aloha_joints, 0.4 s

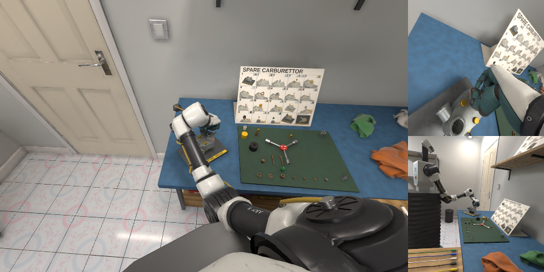R joints 26 -5 83 -35 -87 54, 540 -282 101, 0 1 -100, 54 -84 0, 0, tips 17 36 105, 19 56 108, 7 43 74, -10 40 65, -22 39 59. Torso joints 395. Base. Head -26 49. Camera 67 -38 694, 58 -28 -76, -43 -90 0
[0.455, -0.085, 1.443, -0.613, -1.510, 0.939, 0.00, 0.017, 0.036, 0.105, 0.019, 0.056, 0.108, 0.007, 0.043, 0.074, -0.010, 0.040, 0.065, -0.022, 0.039, 0.059, 0.395, 0.000, 0.000, 0.000, -0.448, 0.851]

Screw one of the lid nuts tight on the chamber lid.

[0.748, -0.109, 0.926, -0.694, -1.891, 1.858, 0.00, 0.018, 0.039, 0.104, 0.020, 0.052, 0.106, 0.007, 0.043, 0.068, -0.010, 0.040, 0.061, -0.021, 0.040, 0.055, 0.395, 0.000, 0.000, 0.000, -0.446, 0.851]
